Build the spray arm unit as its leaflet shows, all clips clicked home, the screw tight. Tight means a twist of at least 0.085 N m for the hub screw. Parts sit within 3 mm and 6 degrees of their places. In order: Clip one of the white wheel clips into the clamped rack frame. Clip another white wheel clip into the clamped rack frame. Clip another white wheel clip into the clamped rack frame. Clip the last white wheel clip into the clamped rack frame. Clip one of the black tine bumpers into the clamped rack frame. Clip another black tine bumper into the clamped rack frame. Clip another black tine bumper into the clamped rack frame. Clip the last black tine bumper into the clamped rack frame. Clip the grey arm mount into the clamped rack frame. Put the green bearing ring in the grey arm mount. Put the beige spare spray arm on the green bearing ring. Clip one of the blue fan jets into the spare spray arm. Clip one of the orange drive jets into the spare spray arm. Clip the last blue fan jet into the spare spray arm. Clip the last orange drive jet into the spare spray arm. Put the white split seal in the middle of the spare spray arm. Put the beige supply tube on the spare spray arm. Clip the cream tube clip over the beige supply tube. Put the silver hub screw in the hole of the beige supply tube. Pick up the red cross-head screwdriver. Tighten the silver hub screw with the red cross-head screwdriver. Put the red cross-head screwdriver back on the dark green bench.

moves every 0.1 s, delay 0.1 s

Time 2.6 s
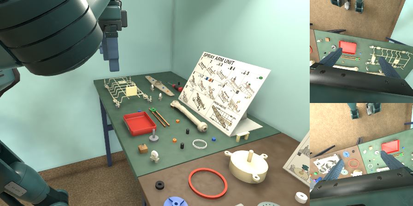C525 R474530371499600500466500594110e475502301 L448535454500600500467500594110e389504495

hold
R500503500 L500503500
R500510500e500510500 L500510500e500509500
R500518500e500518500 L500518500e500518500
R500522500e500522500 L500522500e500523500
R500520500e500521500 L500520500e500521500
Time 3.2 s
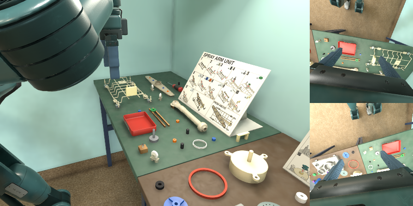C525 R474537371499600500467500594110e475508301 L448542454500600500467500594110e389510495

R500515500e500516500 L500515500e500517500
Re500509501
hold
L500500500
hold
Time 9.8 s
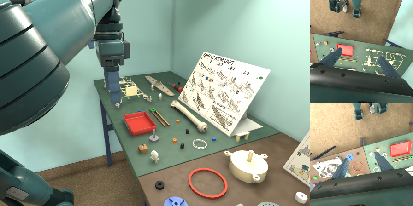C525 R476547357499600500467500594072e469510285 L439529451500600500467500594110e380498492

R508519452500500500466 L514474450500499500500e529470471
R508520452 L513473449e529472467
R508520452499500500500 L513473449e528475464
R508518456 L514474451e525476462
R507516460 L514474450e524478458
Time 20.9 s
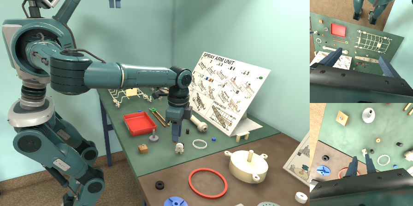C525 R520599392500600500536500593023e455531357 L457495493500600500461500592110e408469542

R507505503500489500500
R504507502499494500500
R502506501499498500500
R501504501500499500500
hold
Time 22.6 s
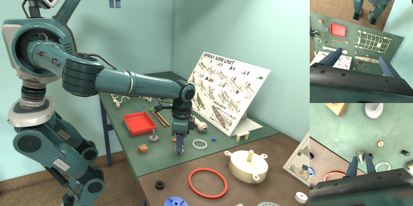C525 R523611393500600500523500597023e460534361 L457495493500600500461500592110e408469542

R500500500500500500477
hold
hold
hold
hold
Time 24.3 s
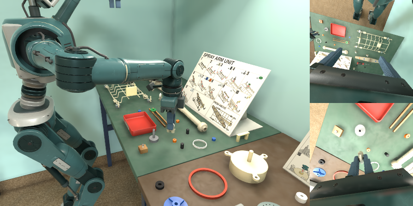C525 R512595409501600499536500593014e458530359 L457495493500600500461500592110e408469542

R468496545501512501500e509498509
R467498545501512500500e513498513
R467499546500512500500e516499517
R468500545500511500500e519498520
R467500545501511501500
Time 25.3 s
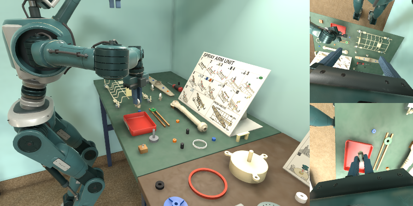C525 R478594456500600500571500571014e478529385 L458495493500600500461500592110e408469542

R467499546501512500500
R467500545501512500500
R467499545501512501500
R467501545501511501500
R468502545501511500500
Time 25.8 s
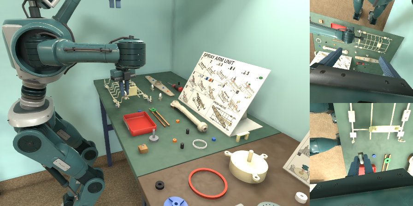C525 R461593480500600500584500554014e485530413 L458495493500600500461500592110e408469542

R470507542501511500500e498504555
R473513537500510500500
R480517527500507501500
R488516517501504500500
R494511507501502500500
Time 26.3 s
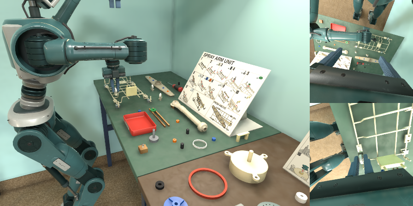C525 R448598498500600499592500540014e483533433 L457495493500600500461500592110e408469542

R498507502
hold
hold
hold
R500501499
R500503498500499500500
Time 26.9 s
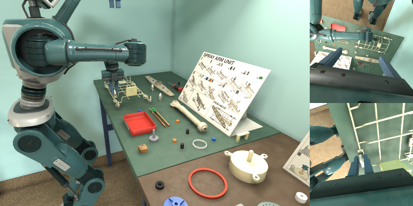C525 R447602500500600500592500539014e483535436 L458495493500600500461500592110e408469542

R500505497
R500505498
R500505499
R500506500
R500506500
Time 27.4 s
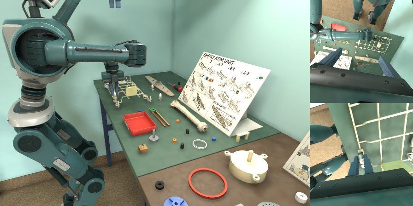C525 R447604499500600500592500539014e483536435 L458495493500600500461500592110e408469542

R500506500
R500505500
R500505500
R500505500
hold
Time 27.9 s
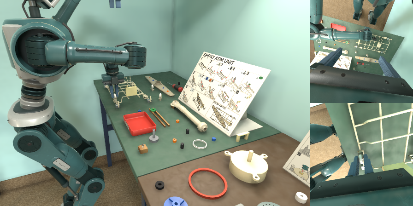C525 R447607499500600500592500539014e483538435 L457495493500600500461500592110e408469542

R500503500
hold
hold
R500502500500500500514
R500501500500500500511
hold
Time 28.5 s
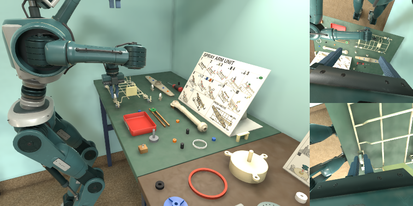C525 R447607499500600499592500539023e483538435 L458495493500600500461500592110e408469542

R500499500
R500496500
R500493500
R500488500
R501483500500500500503
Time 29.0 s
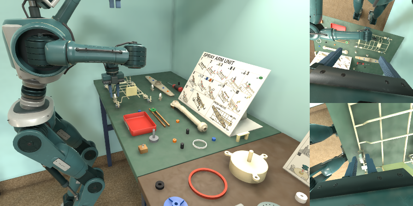C525 R447604499500600500592500539025e483536435 L458495493500600500461500592110e408469542

R504477500500501500500
R508472502500502500500
R517468503500504500500
R526465505500507500500
R536470508500510500500
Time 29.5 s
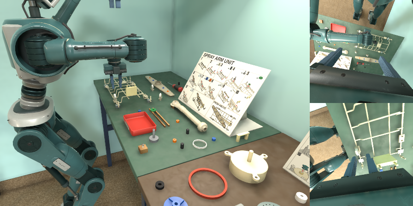C525 R454589500500600500594500534028e484528432 L457495493500600500461500592110e408469542

R543480510500512500500
R550490511500514500500
R553498511500515500500
R553506511500515500500
R552512511500514500500
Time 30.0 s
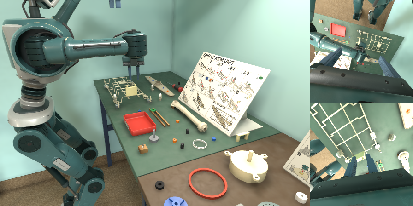C525 R479584506500600500600500509028e484527431 L458495493500600500461500592110e408469542

R551520512500514500500
R549526512500513499500
R545528511500512499500
R542528509500511499500
R532525507501509499500
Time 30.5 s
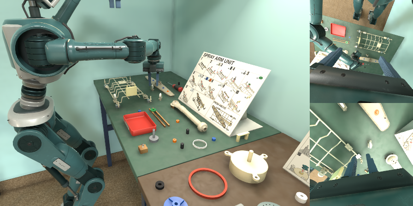C525 R502595511499600500599501488028e482532438 L458495493500600500461500592110e408469542

R520521505501506499500
R509514503
R503508502
hold
hold
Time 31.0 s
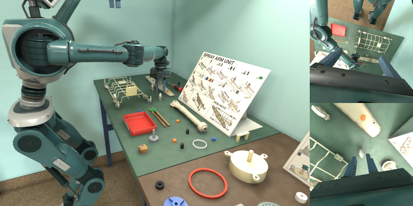C525 R510603512500600501598500480028e480537444 L458495493500600500461500592110e408469542

R500500500
hold
R500501500
R500506500
R500513500499501500500
R500518500
R500520500
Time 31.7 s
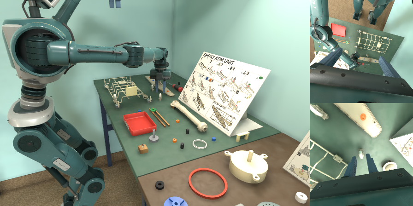C525 R510606512500600500598500480028e480539445 L458495493500600500461500592110e408469542

R500516500
R500510501
hold
hold
hold
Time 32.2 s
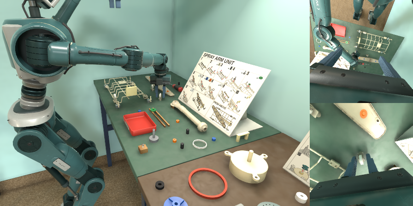C525 R510612513500600500598500480028e478542446 L458495493500600500461500592110e408469542

R500500500500501500471
hold
R500500500
hold
hold
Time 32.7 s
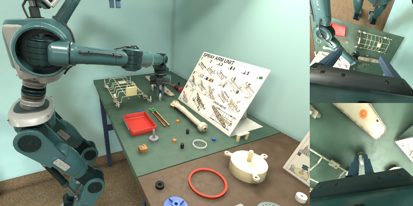C525 R510612513500600500598500479014e478542446 L458495493500600500461500592110e408469542

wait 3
R500496500
R500491500
R500484500
R500479500
R498477500500498500500
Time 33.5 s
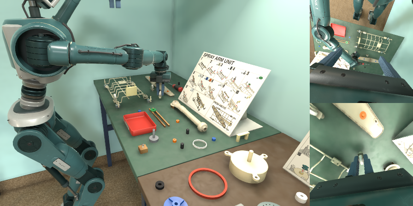C525 R510608513500600500598500479014e479541446 L458495493500600500461500592110e408469542

R494480501500495501500
R489486502500490500500
R483493503500486500500
R479497503500483500500
R477499504500482501500
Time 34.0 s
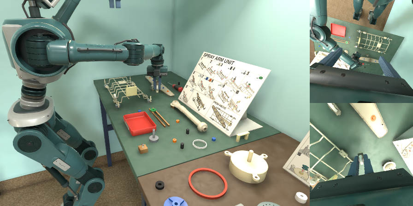C525 R503600514500600500600500498014e481536443 L458495493500600500461500592110e408469542

R476500504500481500500
R477501504500481500500
R478502504500481500500
R479504503500483501500
R484506502500488501500
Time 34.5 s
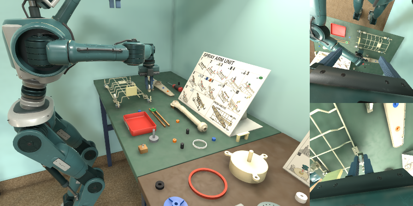C525 R492600516500600500596500529014e481536442 L458495493500600500461500592110e408469542

R490507502500492500500
R495507501
R498506501
hold
hold
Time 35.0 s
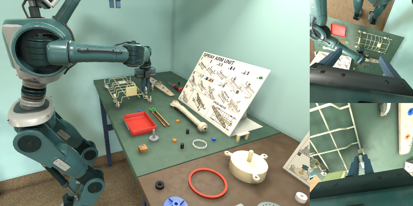C525 R488604516500600500592500539014e481537443 L458495493500600500461500592110e408469542

hold
R500501500
R500504500500501500500
R501506500
R500505500
R500504500
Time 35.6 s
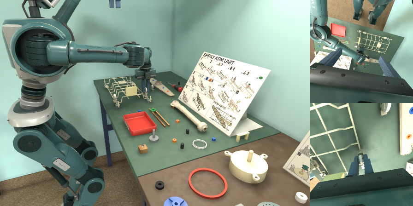C525 R489605516500600500593500538014e480538443 L458495493500600500461500592110e408469542

R500505500
R500505500
R500506500
R500505500
R500505500
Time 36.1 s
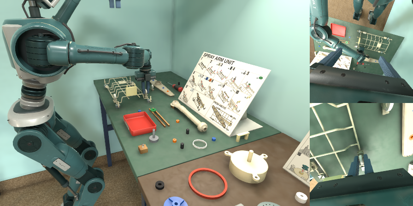C525 R488608516500600500593500538015e480540443 L457495493500600500461500592110e408469542

R500505500
hold
hold
R501504500500500501514
R501503500500500500511
R500501500500500500500
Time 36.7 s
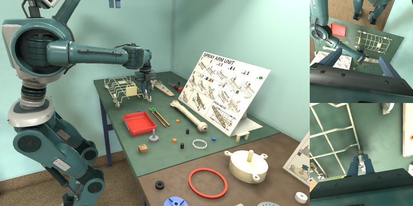C525 R489609516500600500593500538026e480540443 L458495493500600500461500592110e408469542

hold
R500496500
R500494500
R500488500
R500483500
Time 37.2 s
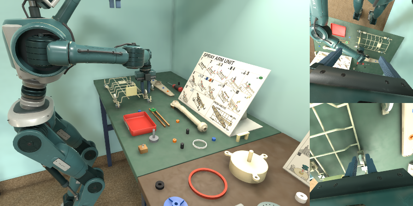C525 R488606516500600500593500538025e480539443 L458495493500600500461500592110e408469542

R498479499
R495478497
R487476494e504483493
R478475490 Le500500500
R470474487e504484487
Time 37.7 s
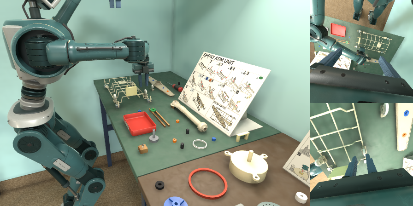C525 R484595515500600500593500538025e481533441 L458496493500600500461500592110e408470541

R465472485
R465476485
R470479487
R478489490499500501500
R486497494
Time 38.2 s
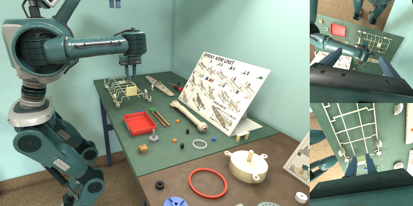C525 R467583507500600500593500538025e483525434 L457495493500600500461500592110e408469542

R494502498
R498503500
hold
R500501500
hold
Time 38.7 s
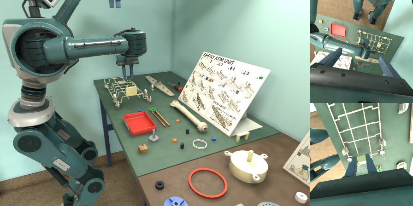C525 R465584507499600500593501538025e483525434 L458495493500600500461500592110e408469542

hold
B500500502
B501500509
B502500518
B503500529
B504500539
B505500548
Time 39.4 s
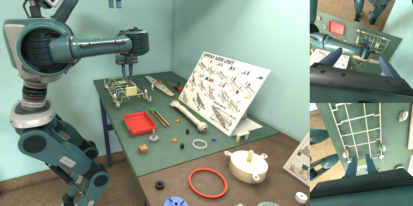C525 R464584513499600500590501544025e485525440 L457495498500600500455500589110e405469544

B506500555
B507500562
B507500569
B508500575
B508500579
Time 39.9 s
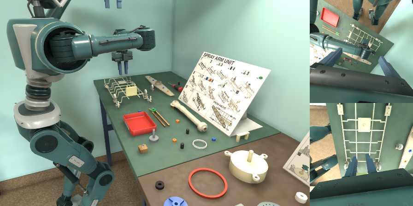C525 R454584533499600499578501562025e491525465 L450495517500600500437500577110e391469550

B509500581
B509500583
B509500583
B508501582
B508501581
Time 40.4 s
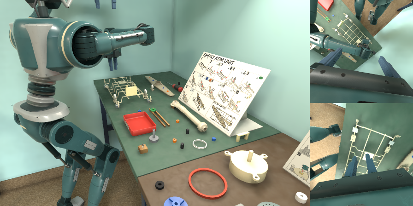C525 R435584556500600499556501583025e490525502 L436495540500600500416500555110e369469553

B508500577
B508500573
B508500568
B507500560
B505500553
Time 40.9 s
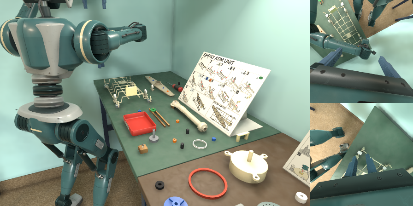C525 R412584571500600499532501595025e479525535 L417495556500600500405500531110e349469551

B504500545
B504500535
B503500525
B502500516
hold
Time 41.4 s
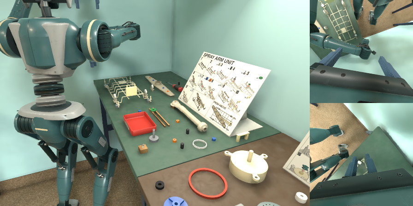C525 R399584576500600499519501598025e470525551 L406495562500600500402500518110e339469547

hold
hold
hold
hold
R500499500
R500498500
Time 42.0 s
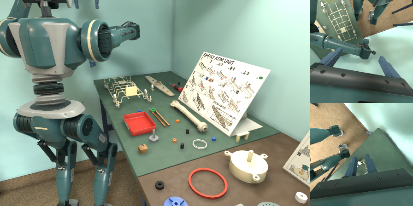C525 R398584576500600499518501598025e469525552 L406495562500600500401500517110e338469547

R500496500
R501495500
R504496499500501500500
R510497497500503500503
R522501494500507500500
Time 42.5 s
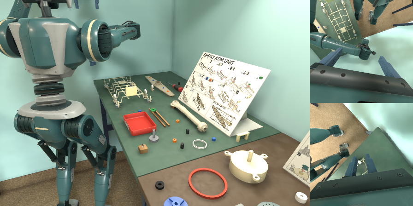C525 R400582576500600499519501598025e469525552 L406495562500600500401500517110e338469547

R535504492500511500500
R544508490500513500500
R549509488500514500500
R551510487500515500500
R551510488500516500500
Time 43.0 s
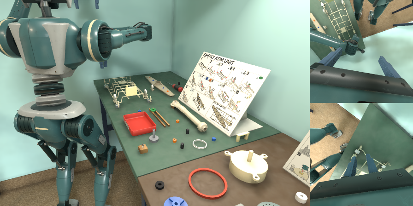C525 R420585571500600500539500592028e486526543 L406495562500600500401500517110e338469547

R551510488500516500500
R552510487499515499500
R552510487499515499500e532503459
R551510488500515500500e527501458
R551510488500515500500
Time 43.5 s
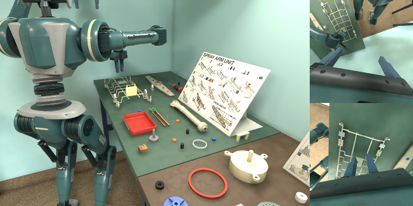C525 R450590563499600500566500575028e509529518 L406495562500600500401500517110e338469547

R551510487500515500500
R551510487500515499500
R551510487500515499500
R551510487500515499500
R551510487500515500500
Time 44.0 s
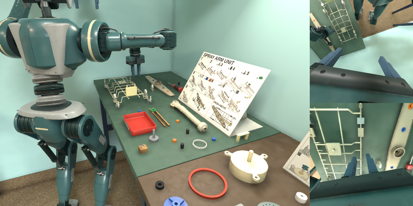C525 R474595557500600500583500556028e517531499 L406495562500600500401500517110e338469547

R548509489500515500500
R543510489500513500500
R533511492500510499500
R520510495500506499500
R509508498
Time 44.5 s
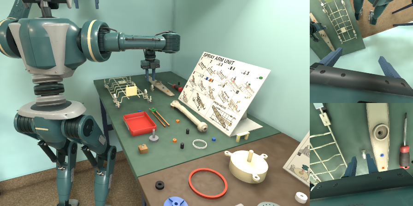C525 R496601551500600500593500536028e519532482 L406495562500600500401500517110e338469547

R503505499
hold
R500501500
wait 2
R500505499499501500500
R501511497
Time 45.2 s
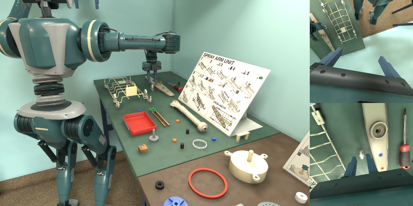C525 R497603551500600500594500535028e519532481 L406495562500600500401500517110e338469547

R501519496
R501522497500500501500
R500519499
R500512500
hold
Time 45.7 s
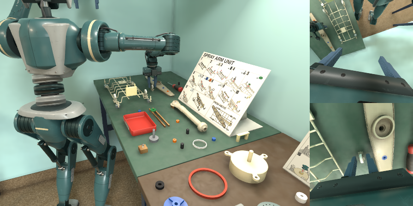C525 R497611550499600499594501534028e519534482 L406495562500600500401500517110e338469547

hold
hold
R500500500500500500471
hold
hold
hold
